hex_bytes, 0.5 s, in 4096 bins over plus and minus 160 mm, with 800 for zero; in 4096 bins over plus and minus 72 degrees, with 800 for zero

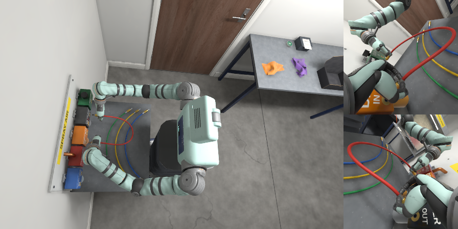R -198 1249 405, -13 99 -5, 0 -5 -100, 1, tips 14 28 90, 16 46 92, 5 38 52. L -199 1250 242, -13 99 5, 1 5 -100, 1, tips 13 -29 90, 15 -47 92, 5 -38 53. Base. Camera 1391, 18 93 33, 98 -19 0

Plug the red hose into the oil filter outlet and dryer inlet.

7C9806806800800800FFF8008008008008008008008008007D281C7F1800800800FE5800800800800800800800800800800800800
